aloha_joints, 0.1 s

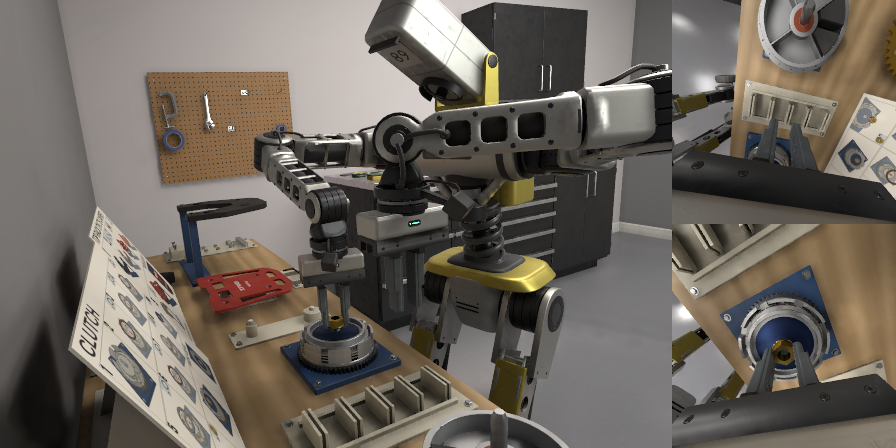R joints 94 19 -108 99 -88 73 -164, 411 -37 78, -1 0 -100, 89 -47 -1, 26. L joints 104 41 -100 96 100 -88 -50, 468 181 190, 0 0 -100, 97 -25 0, 18. Torso joints 427. Base. Camera 881 531 416, -64 -74 -22, -75 66 -7
[1.809, 0.711, -1.753, 1.673, 1.746, -1.529, -0.880, 0.16, 1.648, 0.339, -1.888, 1.723, -1.535, 1.270, -2.862, 0.24, 0.427, 0.000, 0.000, 0.000]

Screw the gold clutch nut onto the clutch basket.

[1.808, 0.712, -1.753, 1.673, 1.746, -1.529, -0.881, 0.16, 1.651, 0.333, -1.906, 1.719, -1.533, 1.253, -2.871, 0.00, 0.428, 0.000, 0.000, 0.000]
